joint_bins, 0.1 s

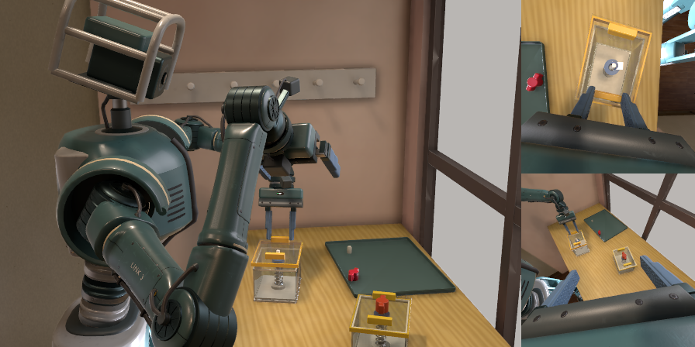R joints 61 59 -8 126 -69 91 -3, 356 -194 428, 38 70 -61, 91 -40 11, 110. L joints 68 83 -76 118 -77 76 -68, 349 313 126, -6 -34 -94, -99 16 0, 47. Torso joints 475. Base. Camera 270 -1183 684, 2 97 -25, 100 -3 -2

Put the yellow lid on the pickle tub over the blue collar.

128 128 128 128 128 128 128 255 126 128 127 127 127 126 127 95 128 128 128 128
